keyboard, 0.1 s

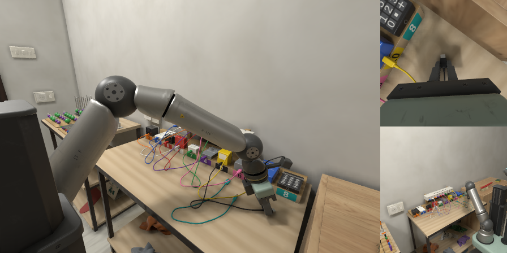R 246 407 432, 37 93 -1, -1 0 -100, 16. Base. Camera 423, 1 31 95, 100 -2 0

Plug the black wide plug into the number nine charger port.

> a5 r13 w5 q1 x16
